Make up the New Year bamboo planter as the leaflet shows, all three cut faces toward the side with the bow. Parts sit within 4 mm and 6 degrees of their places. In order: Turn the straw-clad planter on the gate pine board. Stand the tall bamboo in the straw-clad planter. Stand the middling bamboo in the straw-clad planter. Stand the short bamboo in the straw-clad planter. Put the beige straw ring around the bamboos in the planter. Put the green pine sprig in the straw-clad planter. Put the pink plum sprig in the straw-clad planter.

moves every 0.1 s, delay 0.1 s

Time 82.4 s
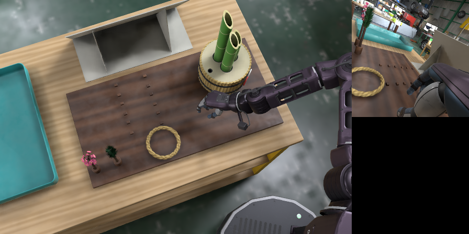C572 R526807355468594489410474535014t512521604i512558605m505537563r492534556l482533550e620741365

R472514477510482496500e458499502
R472514478509482498500e461504499
R474514479508482499500e463505498
R476514481508483499500e466502497
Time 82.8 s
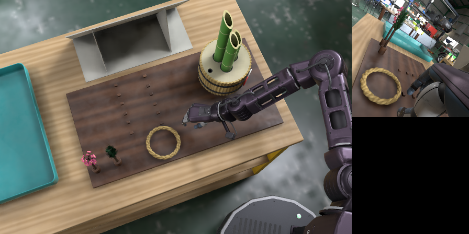C572 R515813346474596493404475508014t512521604i512558605m505537563r492534556l482533550e603741365

R480512484507485500500e470502496
R484510487506488500500
R490506491504492500500
R495502495
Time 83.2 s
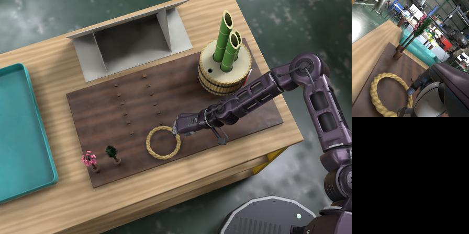C572 R509817341476597497404476489014t512521604i512558605m505537563r492534556l482533550e593742364

R499500498
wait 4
R501499499
hold
hold
